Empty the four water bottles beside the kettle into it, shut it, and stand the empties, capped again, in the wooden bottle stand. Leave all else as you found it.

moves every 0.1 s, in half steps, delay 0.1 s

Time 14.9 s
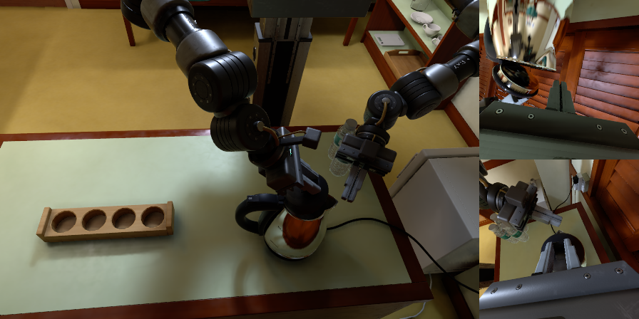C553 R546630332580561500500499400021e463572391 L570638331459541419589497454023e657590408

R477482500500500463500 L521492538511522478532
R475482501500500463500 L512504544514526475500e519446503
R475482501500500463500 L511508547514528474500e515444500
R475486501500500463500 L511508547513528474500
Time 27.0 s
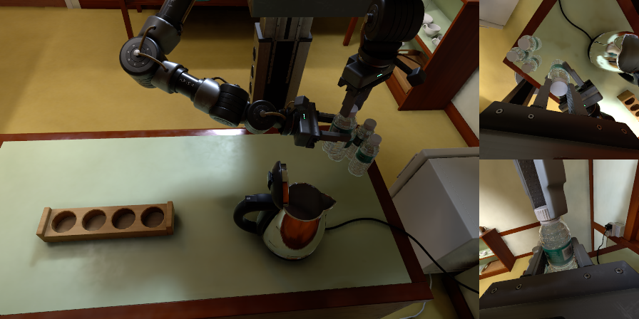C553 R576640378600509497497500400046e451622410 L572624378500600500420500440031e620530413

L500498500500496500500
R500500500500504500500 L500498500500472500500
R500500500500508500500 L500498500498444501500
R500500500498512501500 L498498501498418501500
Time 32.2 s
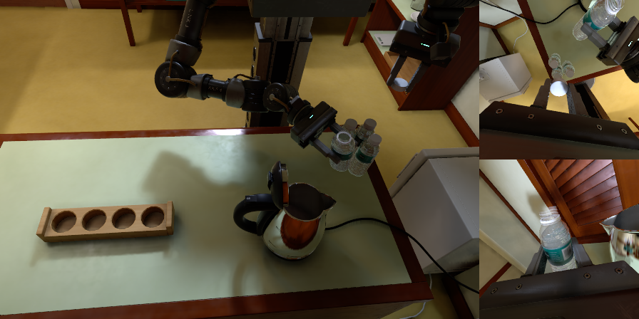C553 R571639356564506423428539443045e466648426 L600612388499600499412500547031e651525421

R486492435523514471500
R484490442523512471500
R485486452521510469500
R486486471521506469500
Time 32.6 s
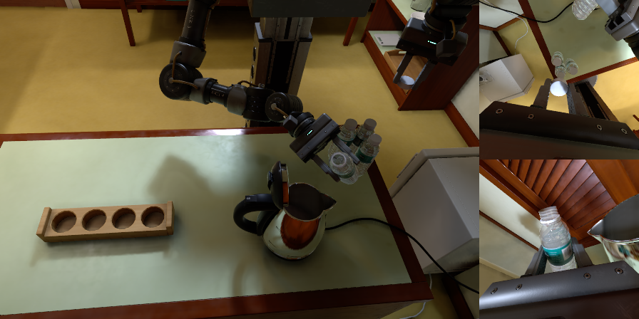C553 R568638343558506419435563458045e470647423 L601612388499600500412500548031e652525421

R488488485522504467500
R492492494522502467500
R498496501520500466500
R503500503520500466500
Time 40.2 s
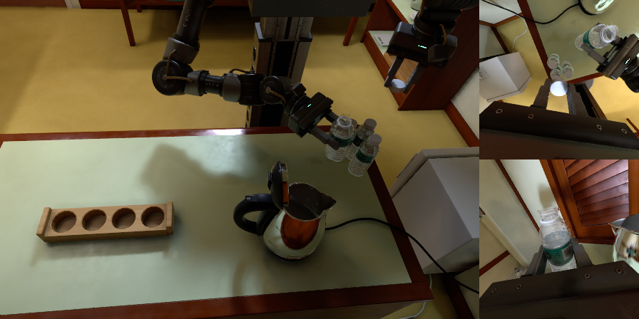C553 R574640373571507430430508429044e462651432 L589615384500600500406499534031e640529415

R506508523490496515500 L404528466500468500500e403528472
R504504514 L427520474498476501500
L454512484498484501500
L479506493
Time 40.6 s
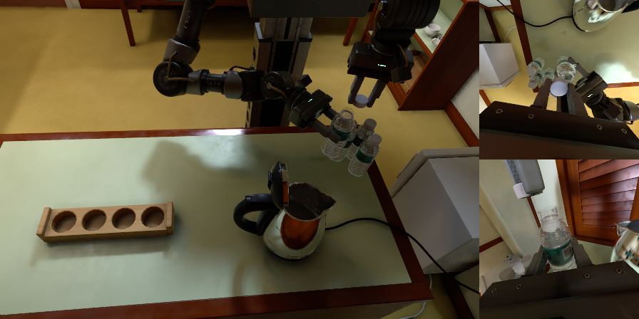C553 R574642376572509431431500428044e462652433 L573620378500600500401500516031e623534411

hold
R502500499
L500500500500498500500
hold
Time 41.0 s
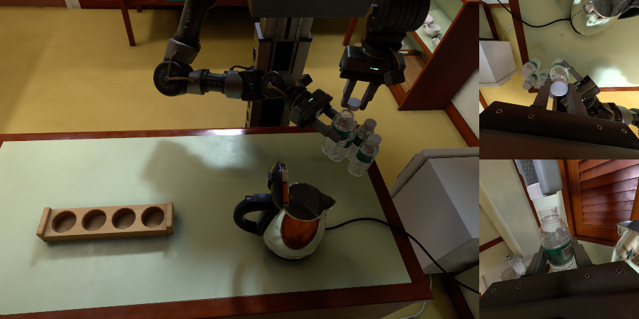C553 R575642376572509431431500428044e463652433 L572620378500600500401500515031e623534410

L500498500500500500500
L500500500
L500504500
L501510502
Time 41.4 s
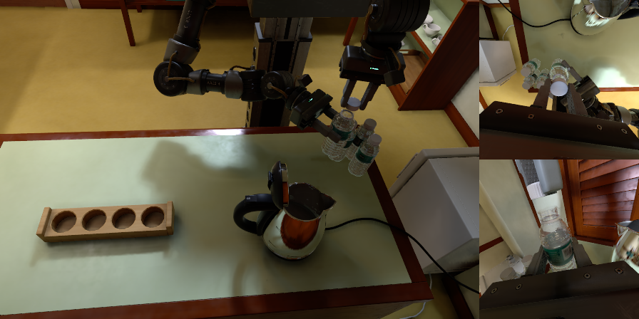C553 R575642376572509431431500428044e463652433 L572621378500600500401500515031e623534410

L499516502
L499518502
L500518500
L500516500
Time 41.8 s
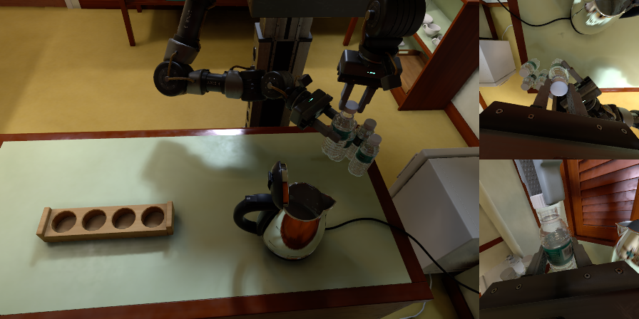C553 R575642376572509431431500428044e463652433 L572624378500600500401500515031e623537409

L500512500
L500508500500508500500
R501498502500494500500 L500504500500544500500
R501498502500490500500 L500502500498584501500e492480508
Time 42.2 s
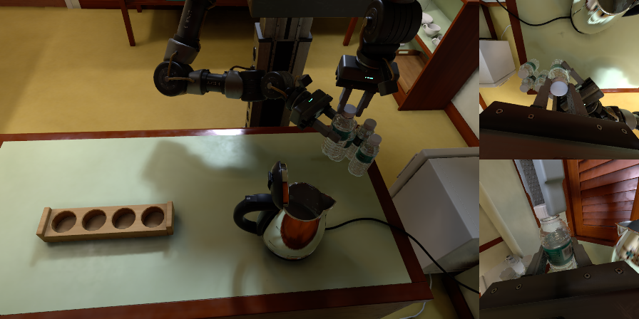C553 R575642376572509432431500427044e462651433 L572626378500600500402500521031e623537409

R501496502500488500500 L500502500498604501500
R501496502500488500500 L500502500498610499500
R501496502500488500500 L500502500498610499500e485476512
R501498502500488500500 L502502499499610498500
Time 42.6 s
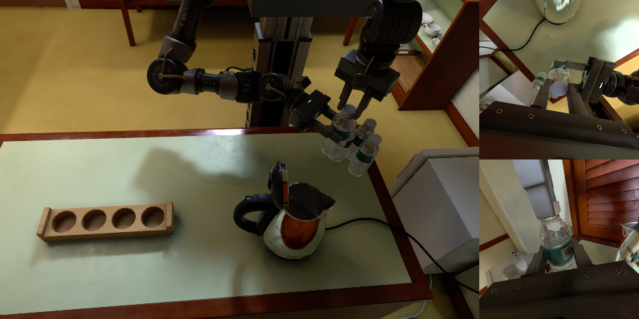C553 R575642376579509439439500421044e458647429 L572626378499600500451500587031e620532411

R501498502500488500500 L502502499499610498500
R501498504500488500500 L502502499498608499500e483476513
R501498502500488500500 L502502499498610501500
R501496504500488500500 L502502499498610501500
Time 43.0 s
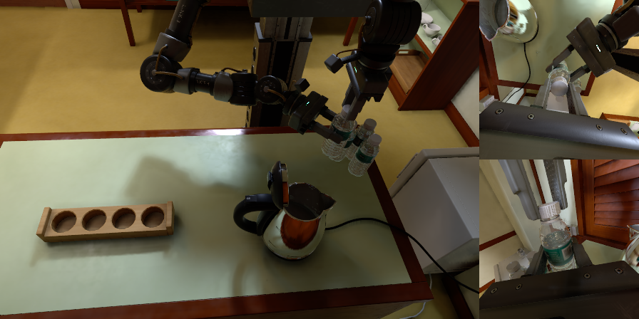C553 R575642376583509445445500417044e455643426 L572626378499600500518500598031e618527414

R501498504500488500500 L502502499498612499500e488490508
R501496502500488500500 L499502498498610499500e492498502
R499498502500488500500 L499502498498608499500
R501498504500488500500 L501502498498610501500e500502500
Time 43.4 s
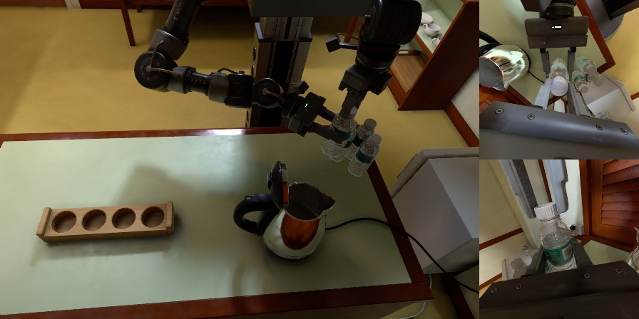C553 R575642376587509452452500412044e452639424 L572626379500600500583500555031e616526415

R501498504500488500500 L501502498498610501500
R501498504500488500500 L501502498498608501500e499504498
R501496504500488500500 L499500498498610501500e503504495
R501498504500488500500 L499502498498608501500
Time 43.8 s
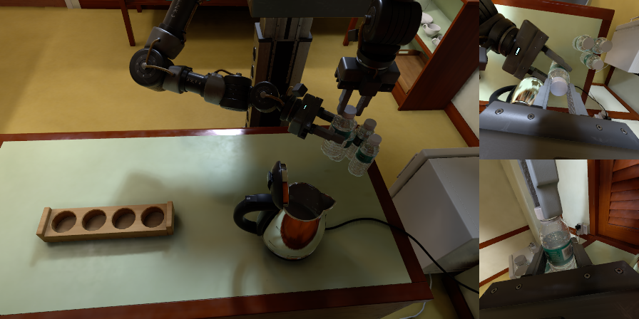C553 R575641377591509460460500409044e451636421 L572626379500600501598500479031e616526415

R501498504500488500500 L499502498498608501500e499502498
R501498504500488500500 L499502498498608501500e501504498
R503498503498488501500 L501502498498610501500e502502499
R503498503498488501500 L501502498498610501500e502502499
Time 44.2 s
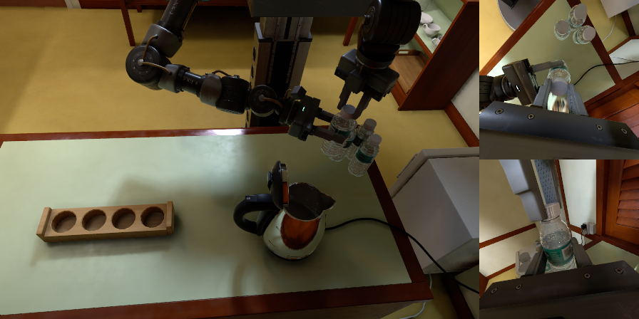C553 R575641377594509468467500405044e450633419 L572626378500600501553501415031e616526415

R503498503500488500500 L499502498498610501500e500500500
R501496504500488500500 L499502498498610501500e501502498
R501498502500488500500 L500502500498608501500e499502498
R502498501500488500500 L500502500498610501500e500502500
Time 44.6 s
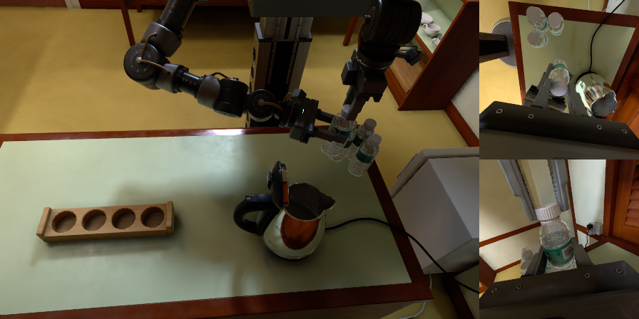C553 R575641378597509476476500403044e450631417 L572626378500600500476500403031e616526415

R502498501500488500500 L500502500500608500500
R501498502501490502500 L500502500500606500500
R501496502501490502500 L500500500500590500500
R501498502500492500500 L498502501500570500500
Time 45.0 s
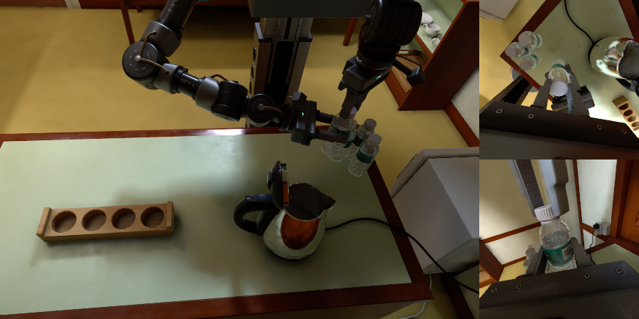C553 R576641378598509484484500401044e450629415 L572626378499600500412500453031e614524417

L500502500498544499500
R501498502500496500500
R501498502 L499502502500508500500
hold
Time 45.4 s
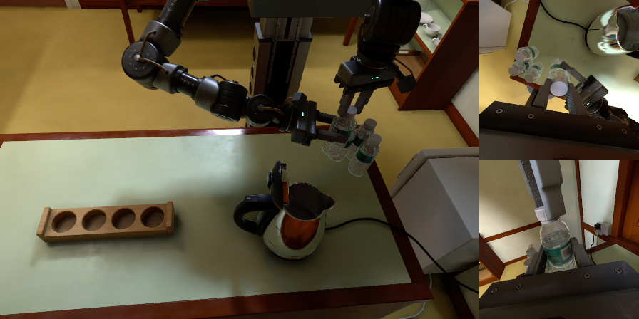C553 R576641378598509484484500401044e450628415 L572626378500600499405500468031e613523418

hold
hold
L498504501501506502517
hold
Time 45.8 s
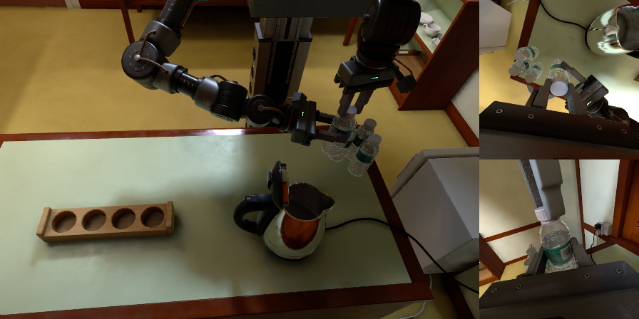C553 R576641378598509484484500401044e450628415 L572626378500600499405500468031e613523418

L500502500500504500500
hold
hold
hold
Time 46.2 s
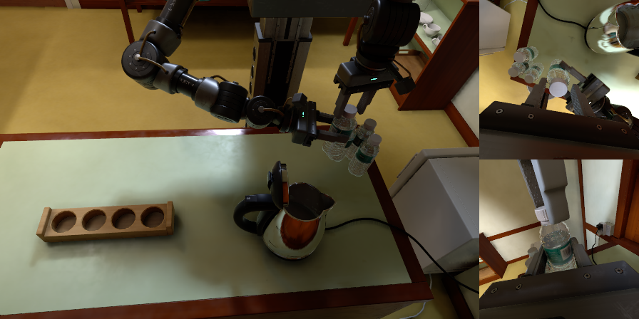C553 R576641378599509487487500401044e450628415 L572626378500600500404500471048e613523418

L501496502
R500502500 L501476502
R498506501 L502460501
R487512499500502500500 L506468507
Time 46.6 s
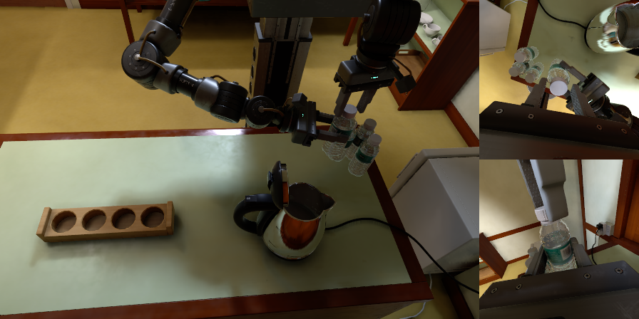C553 R576641378599509487486500401044e450628415 L572622378500600500404500471048e613520419

R470514496500508500500 L511496516500498500500
R443514489500514500500 L523526531500496500500
R417514485500520500500 L535550544500494500500
R400514482500524500500 L544566556500492500500
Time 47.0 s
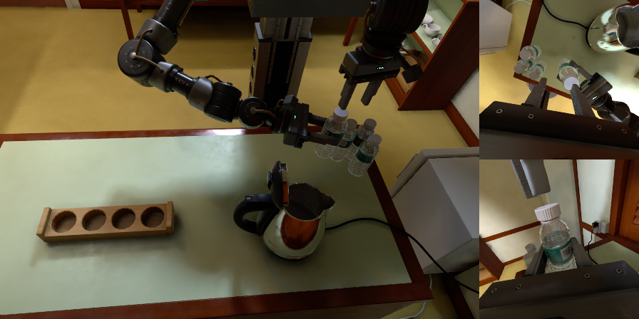C553 R567644376597509479479500402044e441628421 L576624383500600499405500469048e618520419

R393510481500526500500e427480557 L548572562500492500500
R391508482500526500500e431476558 L548572562500492500500e555542473
R391510482499526498500e437476559 L544568556502494499500e561558467
R391512480499528498500 L536554542502496501500e553556473
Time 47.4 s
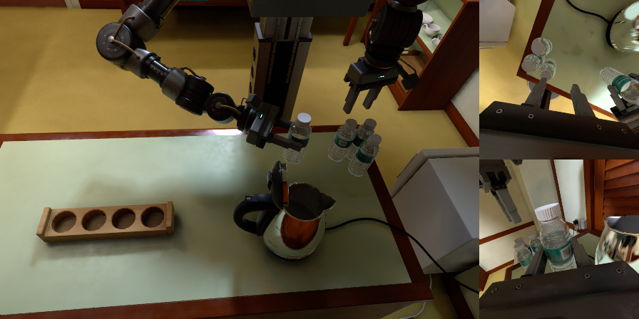C553 R544646373592510461461500408044e426624434 L585639396500600499407500463048e630529413

R393512480500526500500 L523532525500496500500e531534485
R391510482498526501500 L510516514e512516492
R389510482498526501500 Le501504498
R389510482500528500500
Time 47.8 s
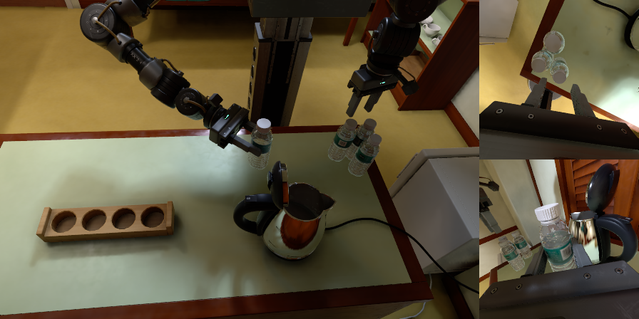C553 R521649369583509444444499417044e416617445 L590646400500600500408500461048e634534411

R391510482499528498500
R391510482500526500500
R391510482500526500500
R389510481500528500500
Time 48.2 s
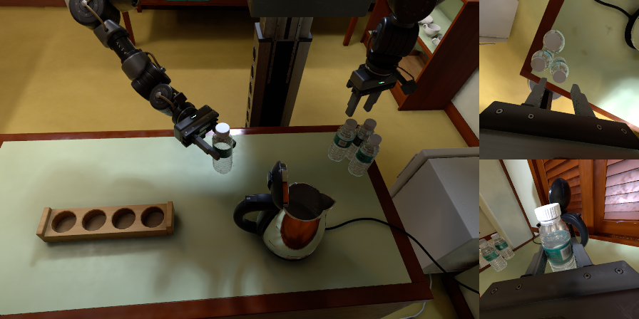C553 R497651365570509429429500430044e410611454 L589646400500600500408500461048e634533411

R389512482500528500500
R388512483500526500500
R391512482498526501500
R396518483498524501500
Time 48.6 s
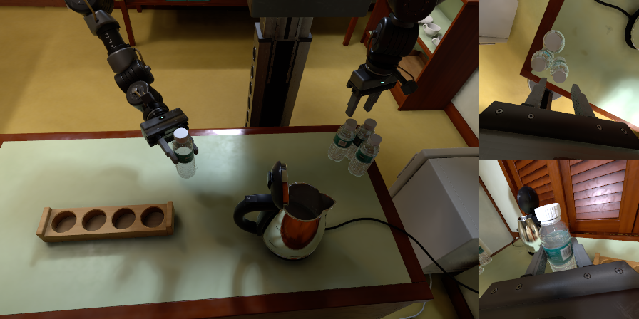C553 R473653361555509417417500445044e407607459 L589646400500600500408500461048e634533411

R408530482500520500500
R426550479500514500500
R446566477500508500500
R467560484 L502500499
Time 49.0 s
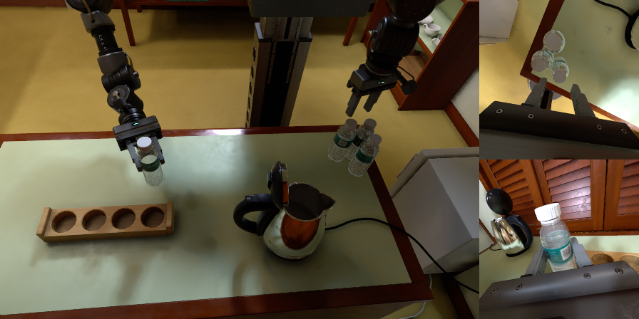C553 R455662357545509411411499455044e409612460 L589646400500600500408500461048e634533411

R480542489
R493520496
hold
hold
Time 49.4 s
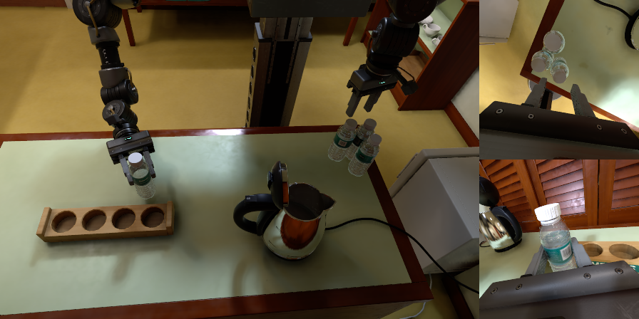C553 R451669355544509411410499456044e411616459 L590646400500600500408500461048e634533411

hold
R500504500 L498514501
R500508500 L498530501
R500516500499502498500 L498548501
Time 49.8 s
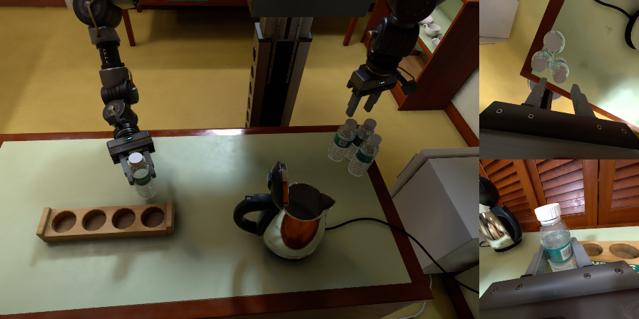C553 R451670355544509411410499456044e411617459 L589648400500600500408500461048e633536410

R500520500 L499556498
R502518499 L500546500
R500512500 L500528500
Le507518494
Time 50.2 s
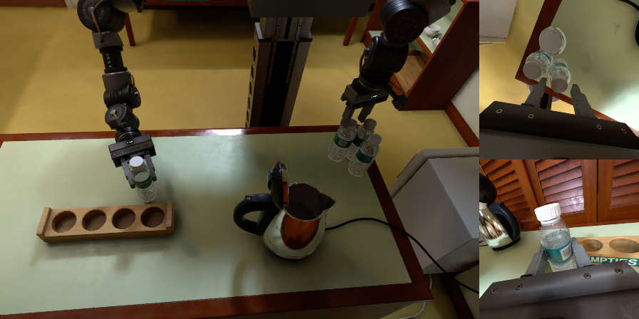C553 R451673355543508410410500457044e413620459 L589658400500600500408500461048e632544407

L501502502
hold
R502500499500500500524 L500500500502500499460
L500500500502500499460
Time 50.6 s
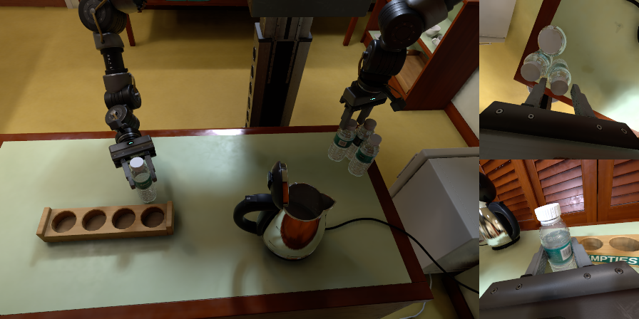C553 R451674355543508410410500457044e413620459 L589658400500600500408500461048e632545406

L500500500500500500460
L500500500500500500461
hold
hold
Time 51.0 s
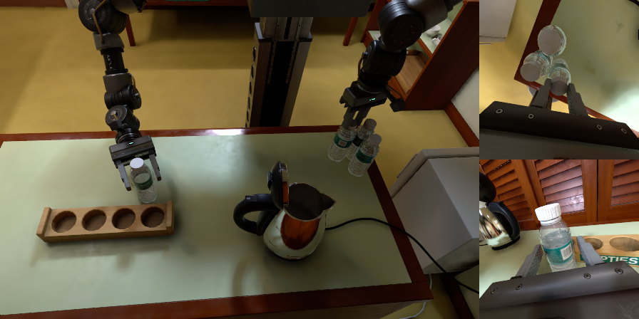C553 R451674355543508410410500457068e413621459 L589659400500600501408501461031e632545406

hold
hold
hold
hold
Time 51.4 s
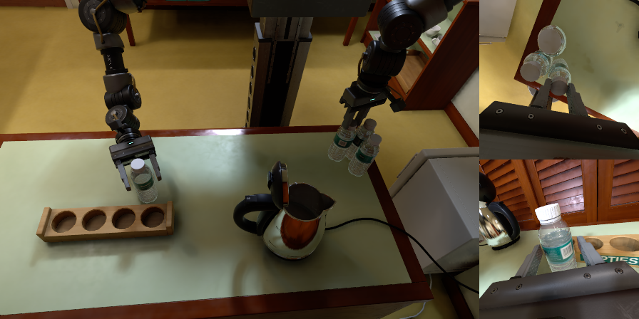C553 R451674355543508410410500457068e413621459 L589659400500600501408501461031e632545406

hold
hold
hold
hold
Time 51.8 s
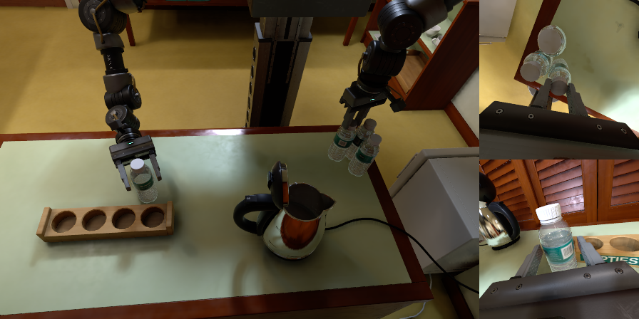C553 R451674355543508410410500457068e413621459 L589659400500600501408501461031e632545406

hold
hold
hold
hold
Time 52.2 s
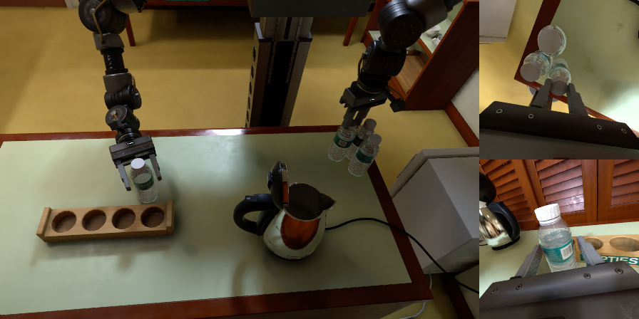C553 R451674355543508410410500457068e413621459 L589659400500600501408501461031e632545406

R499484502 L498492501
R497466505 L494482500
R495436512 L485464492
R492412517 L478446479498502501500
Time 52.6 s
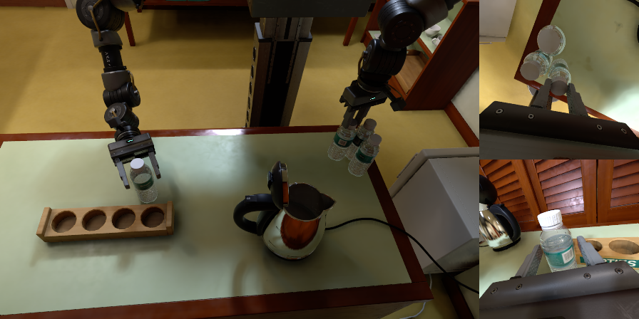C553 R451669356543508410410500457068e410614460 L588656400500600501408501461031e632543407

R493398519500498500500 L469430463498504501500
R503400518500496500496 L465426454500506500500
R529418517500490500500 L462424444500506500500
R558444515500482500500 L461424440500506500500
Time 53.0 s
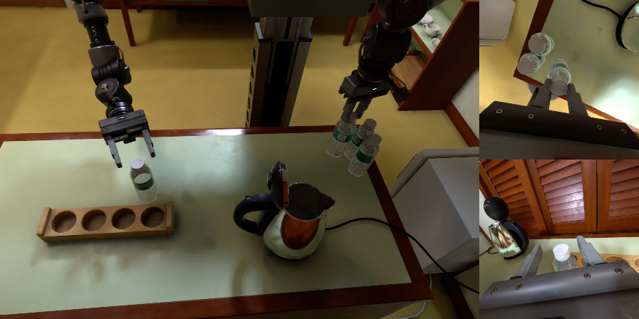C553 R450648360545509411411500455068e403597463 L581642392500600501407500464031e627534411

R587470516500474500500 L462428444500506500500
R606486517500470500500 L465432447498506501500
R617492520500466500500e510520476 L472448460498504501500
R617494520499466498500 L485468475
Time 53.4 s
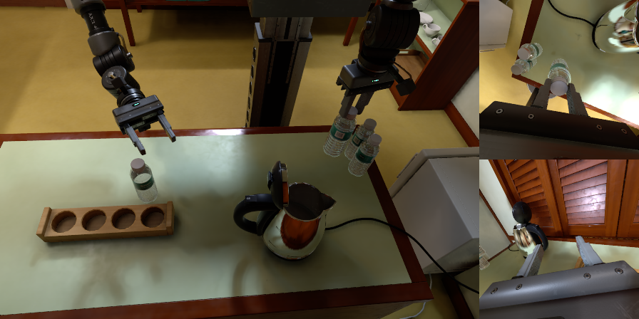C553 R470643363560509421420500439064e404597460 L573627380500600500405500468031e619528414

R619494519500466500500 L492484488500502500500
R619494519500466500500
R617492518500466500500
R615494520500466500500
